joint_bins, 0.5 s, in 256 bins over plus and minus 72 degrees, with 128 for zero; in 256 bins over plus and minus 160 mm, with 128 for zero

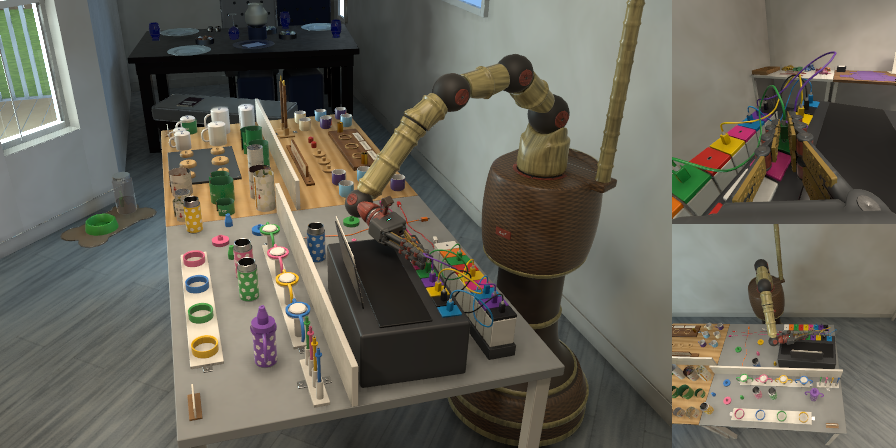R joints 12 47 39 53 75 88 40, 722 128 205, 3 98 -21, 100 -3 1, 11. Torso joints 288. Base. Camera 1840 1162 1102, -55 -69 -47, -78 63 -1

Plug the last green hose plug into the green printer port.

128 130 128 127 127 126 129 1 128 128 128 128
